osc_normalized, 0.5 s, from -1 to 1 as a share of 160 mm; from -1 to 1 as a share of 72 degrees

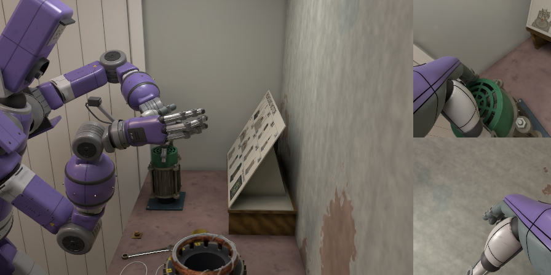R 545 -237 490, 83 53 18, 52 -85 10, 96, tips 15 -12 123, 21 106 124, 4 106 125, -13 107 122. L 486 227 192, 1 1 -100, -18 -98 -2, 95, tips 15 9 123, 20 -104 125, 4 -98 126, -12 -96 122. Base. Camera 525 -1099 747, 7 93 -35, 100 -8 0

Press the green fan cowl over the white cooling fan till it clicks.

[0.000, 0.000, 0.000, 0.000, 0.000, 0.000, -1.00, 0.000, 0.000, 0.000, 0.000, 0.000, 0.000, 0.000, 0.000, 0.000, 0.000, 0.000, 0.000, -0.003, 0.000, -0.108, 0.000, 0.000, 0.000, -0.63, 0.008, -0.152, -0.028, 0.001, 0.081, 0.010, 0.001, 0.035, -0.001, 0.000, 0.000, 0.000, 0.000, 0.000, 0.000]
